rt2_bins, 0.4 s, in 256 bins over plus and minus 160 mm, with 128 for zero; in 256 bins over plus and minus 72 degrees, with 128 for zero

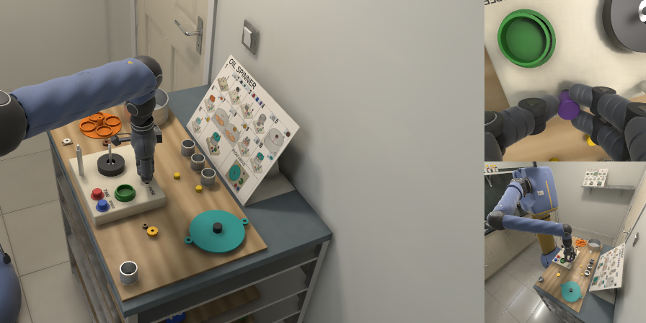R 798 -194 94, 4 7 -100, -7 100 7, 10, tips 0 -17 176, 15 13 177, -15 17 178. Base. Camera 807 -1327 1141, 17 74 -65, 98 -14 11

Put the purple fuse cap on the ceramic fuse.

0 126 130 127 128 127 58 255 128 128 128 128 128 128 128 128 128 128 128 128
